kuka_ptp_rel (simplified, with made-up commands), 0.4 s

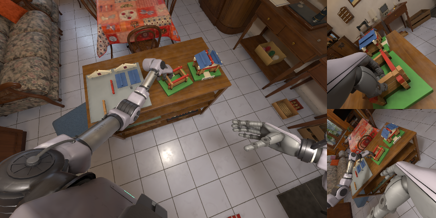R joints -35 128 120 12 36 167, 399 -174 427, -50 80 -33, 77 24 -59, 96, tips 15 -12 123, 26 105 124, 5 106 125, -16 106 122, -40 102 103. L joints 41 6 52 31 -61 -42, 686 264 105, 6 -4 -100, -85 53 -7, 8, tips 15 -36 124, 22 -59 125, 5 -58 125, -12 -43 56, -28 -40 50. Torso joints 770. Base. Head 30 69. Camera 209 28 837, 31 18 -93, 50 -87 0

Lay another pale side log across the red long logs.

R: PTP_REL {A1 0.01, A2 -0.03, A3 0.02, A4 -0.06, A5 -0.01, A6 0.05}
L: PTP_REL {A1 0.01, A2 0.07, A3 -0.68, A4 0.27, A5 0.54, A6 -0.44}
L: GRIP(0.0)
L: SET_thumb({thumb_x -2.5, thumb_y 23.8, thumb_z 10.9})
L: SET_index({index_x 1.0, index_y -12.6, index_z 4.9})
L: SET_middle({middle_x 0.0, middle_y -11.4, middle_z 5.9})
